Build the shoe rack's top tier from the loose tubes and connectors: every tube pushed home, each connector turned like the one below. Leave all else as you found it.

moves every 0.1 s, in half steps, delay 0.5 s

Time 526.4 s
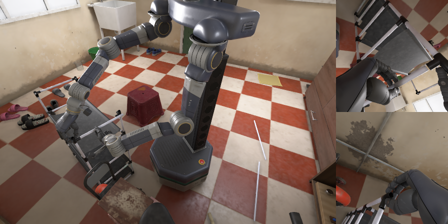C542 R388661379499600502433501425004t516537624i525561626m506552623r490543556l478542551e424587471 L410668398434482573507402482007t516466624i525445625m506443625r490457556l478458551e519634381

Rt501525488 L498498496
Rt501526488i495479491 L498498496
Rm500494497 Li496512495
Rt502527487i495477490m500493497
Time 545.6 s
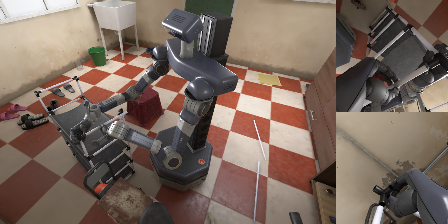C542 R392672382551503414414500449007t515535623i524557625m506557624r490543556l478542551e441679497 L415667403431506572492400501007t515466624i524444625m506443625r490457556l478458551e509684368

R506496498505504502500e491492510 L503500497t504480493
R507496497505504502500 L503502497498496501500
R507498497505504502500 L503502497498496501500
R508498494507506501500 L505502496499496503500
R508496494507504501500 L504502498499496503500
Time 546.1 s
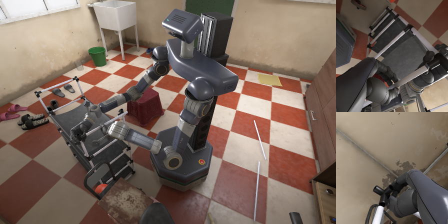C542 R392672382551503414414499449007t515535623i524557625m506557624r490543556l478542551e442679496 L415667403431506572492400501007t515466624i524444625m506443625r490457556l478458551e509684368

L502500499498498501500
hold
hold
hold
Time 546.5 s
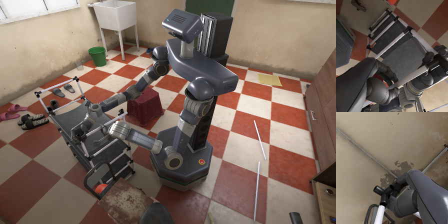C542 R393672381548507413412500452006t514536623i523556625m506557624r490543556l478542551e440678499 L416668402429507570492400502007t515466624i524444625m506443625r490457556l478458551e510685369

L505494502503502497500
R500498500502502499500 L505490502508506492500
L503486503509506492500
R499498498502500499500 L503486501509502492500
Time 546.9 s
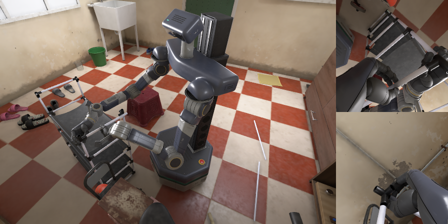C542 R394672380546510412412502453006t514536623i523556625m506557624r490543556l478542551e439677500 L416668401428507569493400503007t515466624i524444625m506443625r490457556l478458551e511685369

L500486500511500491500
R500498500502500499500t503521492i497484493m499491496 L498486501511500491500
R500498500501500497500 L497488503509496492500
R499498498501500497500 L496492506506492493500
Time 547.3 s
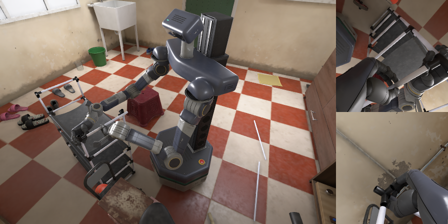C542 R394672380546510412411502454006t514536623i523556625m506557624r490543556l478542551e439676500 L416667401430507571490401499007t515466624i524444625m506443625r490457556l478458551e510684368

R501496497502500499500 L493496505502488495500t503481493m500505498
R502496499502500499500 L493496505501486497500
R500498500 L492498506498486501500
R500498500502500499500 L492502506495488504500e504504500
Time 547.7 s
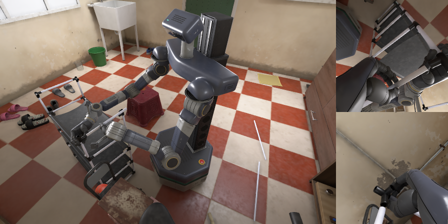C542 R393672380546511412411504454006t514536623i524556625m506557624r490543556l478542551e438676500 L416664401430506571483402491007t515466624i524444625m506443625r490457556l478458551e507682367

R499498498 L493506505493490505500
R499498498502502499500 L494506502492492506500
R500498500501500497500 L496508500491496508500
R500498500501500497500 L497508497491498508500
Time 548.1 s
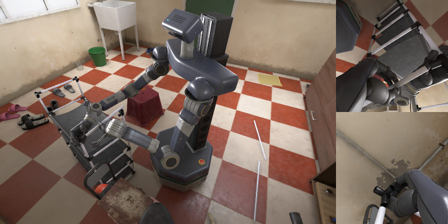C542 R393672379547511412411506454006t514535623i524555625m505557624r490543556l478542551e437674500 L414663402425507566480403488007t515466624i524445625m506443625r490457556l478458551e506682368

L499506498493500505500
hold
Rt504521492m500491496
hold
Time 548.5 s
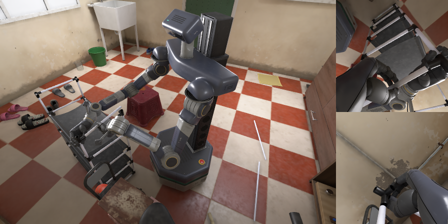C542 R393672379546512412411507454006t514535623i524555625m505557624r490543556l478542551e436674500 L412665403420507559485401492007t515466624i524445625m506443625r490457556l478458551e507683368

L502498499
hold
L501500497498502501500
L501502497
L501502497501502502500
hold
Rt505520492
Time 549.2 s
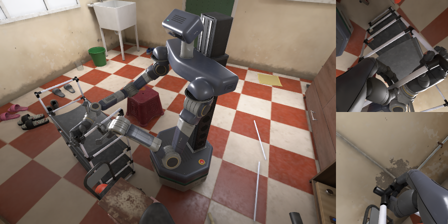C542 R392672379546512412411508454006t514535623i524555625m506557624r490543556l478542551e436673500 L412666402419507559488401496007t515466624i524445625m506443625r490457556l478458551e508684369

hold
hold
hold
hold
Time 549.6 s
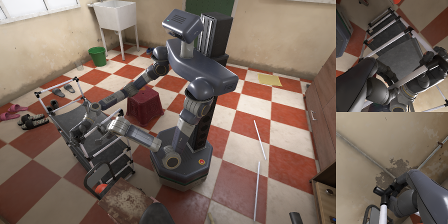C542 R392672379546512412411508454006t514535623i524555625m506557624r490543556l478542551e436673500 L411666402420507560489401496007t515466624i524444625m506443625r490457556l478458551e508684369

L501498502
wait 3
L500498500
L499498498
L498498496
L498498496
L498498496
L498498496
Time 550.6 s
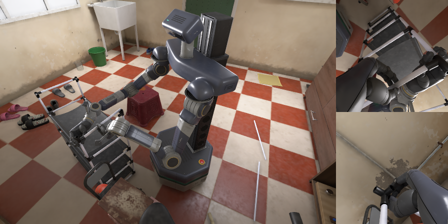C542 R392672379546512412411508454006t515535623i524555625m506557624r490543556l478542551e436673500 L411666402420506560489401496007t515466624i524444625m506443625r490457556l478458551e508684369

L498498496
L498500496
L500500496
L501498497
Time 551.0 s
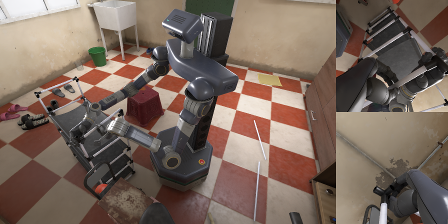C542 R392672379546512412411508454006t515535623i524555625m506557624r490543556l478542551e436673500 L411666401420506560489401496007t515466624i524444625m506443625r490457556l478458551e508684369

hold
hold
L500498500498500501500
hold
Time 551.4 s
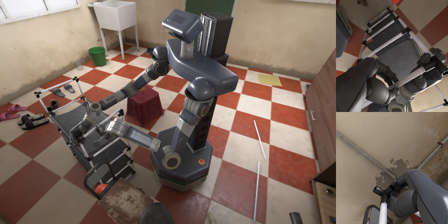C542 R392672379546512412411508454006t515535623i524555625m506557624r490543556l478542551e436673500 L410666400420506560489401496007t515466624i524444625m506443625r490457556l478458551e508684368

hold
L501500497
R503496503 L498500494
L498500494
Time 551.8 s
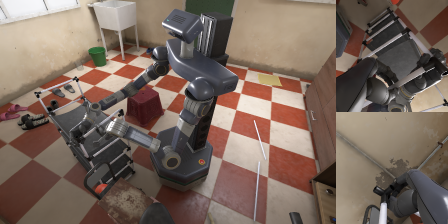C542 R392672379546512412411508454006t515535623i524555625m506557624r490543556l478542551e436673500 L410666400420506560489401496007t515466624i524444625m506443625r490457556l478458551e508684368

L498498494
L497500493
Rt505519493i496483492 L497500493
L496500491
R504496505 L496500491
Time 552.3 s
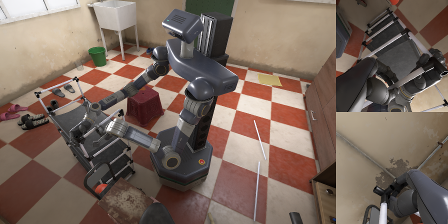C542 R392672379546512412411508454006t515535623i524555625m506557624r490543556l478542551e436673500 L410666400420507560489401497007t515466624i524445625m506443625r490457556l478458551e507683368

L496500491
L495500489
R506496504 L494500487
L495500489
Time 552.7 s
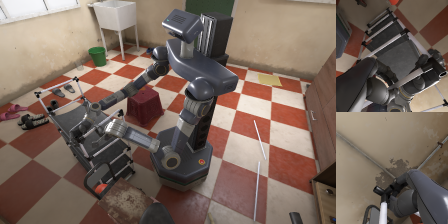C542 R392672379546512412411508454006t515536623i524556625m506557624r490543556l478542551e436673500 L409666399420507560489401497007t514466624i524445625m506443625r490457556l478458551e507683368

R506498504t504518494 L495498489500498500500
hold
hold
hold
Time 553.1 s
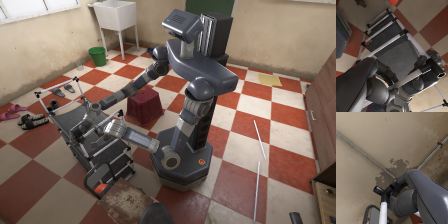C542 R392672379546512412411508454006t515536623i524556625m506557624r490543556l478542551e436673500 L409666398421507560489401497007t514466624i523445625m506443625r490457556l478458551e507683368

Rt504516494m500490495
R506498504502500499500 L498498490500500500500
R506498504502502499500 L500496489500502500500
R506496504502506499500t503515494 L502494488502502499500
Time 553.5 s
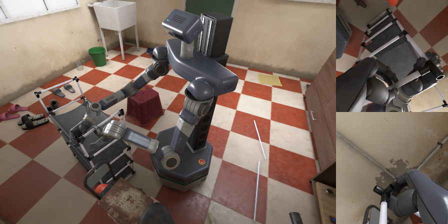C542 R392672379546512412411508455006t515536623i524556625m506558624r490543556l478542551e436673500 L408667398421507560489401497007t513466624i523445625m506443625r490457556l478458551e506682367

R505496502502506499500 L502496488502504499500t506480493i498512495m500506498
R505496502502506499500 L502496488502504499500
R503496503502506499500 L502496488502504499500
R504498505502504499500t504517494 L501496491502502499500
hold
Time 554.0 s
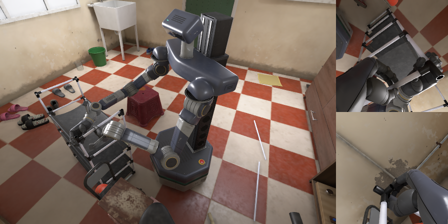C542 R392672379545512412411509456006t516536623i524557625m507558625r490543556l478542551e435673501 L408666397422507562488401496007t513466624i523445625m506443625r490457556l478458551e506682367

Lt506481493
hold
hold
R504496500t502508497i498491496m499494497 Lt503491498i498506498m500503499
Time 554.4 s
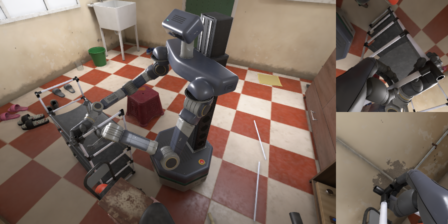C542 R392672379541513410409511460006t515536623i524556625m507558625r490543556l478542551e434671503 L409666396424507565487401495007t514466624i524445625m506443625r490457556l478458551e506681366

R502496499t500500499i500499500m500499500 L500498496t499500500i499500500m500501500
R502498499t500498500i500502500m500501500 Lt500501500i500498500m500498500
R502498499t500498500i500503500m500503500 L500498500500500500500t500502500i501497500m500497500
Rt501497500i500504499m500504499 Lt501503500i501496500m500496500
Rt501491501i500510500m500508500r500499502l500499501 Lt501507500i500490500m500491500r500501502l500501501
Rt501487501i500511500m500509500r500500504l501497503 Lt501508500i499487500m500490500r500500504l501503503
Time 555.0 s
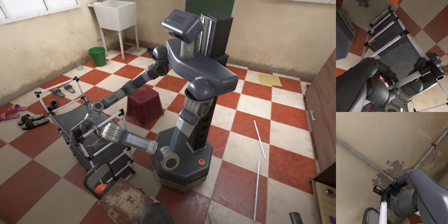C542 R392672379541513410409511460006t515536623i524557625m507558625r490543556l478542551e434671503 L409666396425507565487401494007t514466624i524445625m506443626r490457556l478458551e506681366

Rt502487501r500499504l501498505 Li499490500r500501505l500501504
Rt502489501r500498506 Lr500501503l501501503
Rt503492501m499501501r500498505l500500502 Lr500503504l501501506
Rr500499504l500501503 Lr500502504
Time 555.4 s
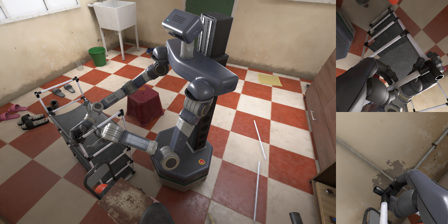C542 R392672378541513410409511460012t514534623i524560625m507561625r490543556l478542551e434671503 L409666396424507565487401494013t514469624i525441626m506440626r490457556l478458551e505681366

Li500501500
Rt503500500r500500502l500500503 Lr500500502
Rt503501500 Lr500500502
Rt503502500
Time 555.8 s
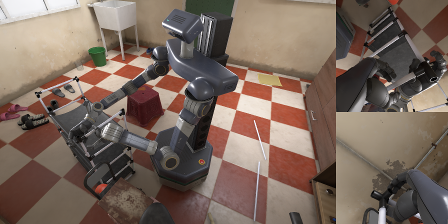C542 R392672378541513410409511460033t514522624i524570625m507569625r490542560l479539554e434671503 L409666396424507565487401494031t515476624i524430626m506430626r490458560l478460554e505681366

Rt503503500 L508498494
R504498505t503503500l501500501 L520498485
R505498507t503503500 L531494476499502503500
R505498507t503502500 L542490471497502503500
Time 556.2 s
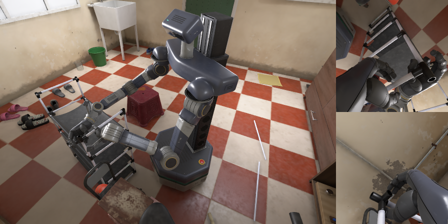C542 R392672378541513410409511460038t514517625i524571625m506570626r490541565l478540558e434671503 L409666396424507565487401494032t515477624i524430626m506430626r490460565l479461559e505681366

R505500507t503502500 L542488476491508508500
R505500507 L532486484483516516500
R503498507 L522484495478520520500e513498486
R499498509 L513484505477520523500
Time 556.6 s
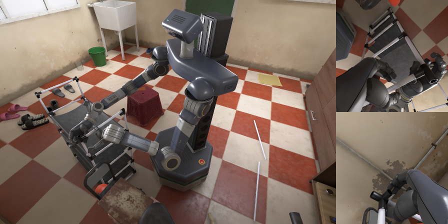C542 R392672379541513410409511460035t515520624i524571625m506570626r490540566l479539559e434671503 L412666394424507565487401495032t515477624i524430626m506430626r490460566l479461559e507682366

R500498511t501499500 L508482509477520523500
R498496512 L508482509477520523500
R498496512 L510484509477520523500
R497496514e496494511 L511484511476520521500
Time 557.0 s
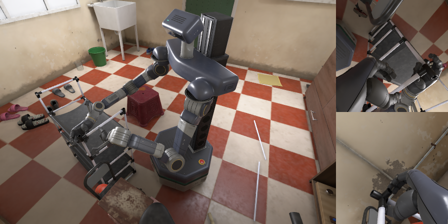C542 R393672380541513410409511460032t516523624i524571625m506570626r490540566l479539560e435672504 L419663389429506571495400504032t515477624i524430626m506430626r490460566l479461559e511683365

R494496518t500499500e497494512 L511486511476520521500
R492494521e500498511 L511486511476520521500
R491494524t500499500e505500511 L513486510476520521500
R490494528e506502513 L513486510476522521500
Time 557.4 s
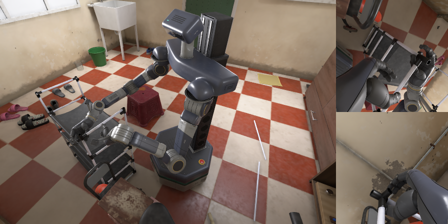C542 R392672382541513410409511460032t516523624i524571625m506570626r490540566l479539560e435672506 L422660391440509579514403521032t515477624i524430626m506430626r490460566l479461559e513682363

R494496531t500501500e508504514 L514488512476522521500
R496496532e509506516 L514490512476520521500
R504496531500496500500 L513490510474520520500
R511498530498492501500t499501500 L512490508474520520500
